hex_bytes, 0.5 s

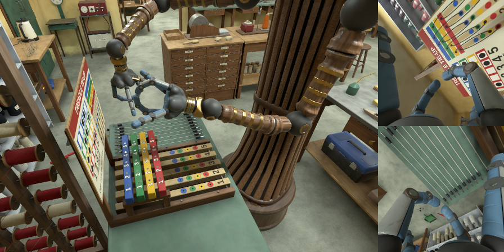R -318 633 1000, 4 100 8, -94 6 -33, 10, tips 0 -16 162, 141 0 162, 0 14 161, -141 0 162. L -189 392 654, -95 -29 -9, -30 95 8, 13, tips 0 17 163, 145 0 158, 0 -15 162, -145 0 158. Base. Camera 853, 0 63 77, 100 1 0

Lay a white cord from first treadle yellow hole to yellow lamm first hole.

73E8E4A0A7EC853B8FED8800800800800800800800800800800800800DF7C916D143FAF3755EE6800800800800800800800800800800800800800800800
